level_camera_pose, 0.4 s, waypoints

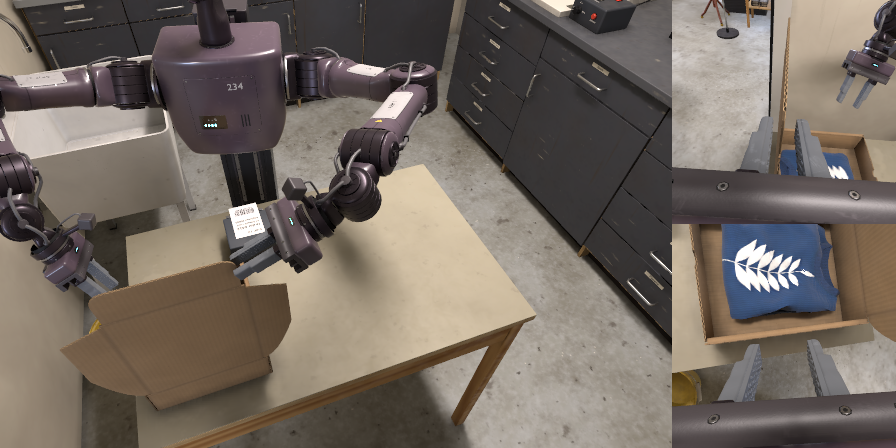R -456 760 509, 46 88 -11, 28 -26 -93, 42. L -147 563 426, -85 43 -31, -34 0 94, 20. Base. Camera 1759, 0 74 67, 100 0 0
R386690377546588489528474407042 L463641356415543469466500594020 B500500500

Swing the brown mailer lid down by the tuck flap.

R386690377546588489528474408041 L460642355415542469466500594020 B500501500
